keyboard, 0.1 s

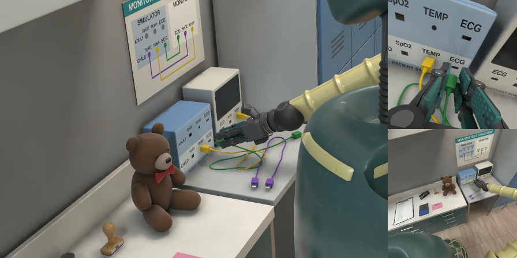R 13 835 1788, -80 42 43, 47 0 88, 18. Base. Camera 905, -4 41 91, 99 10 0

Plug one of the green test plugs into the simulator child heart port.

> a2 w1 q1 x18
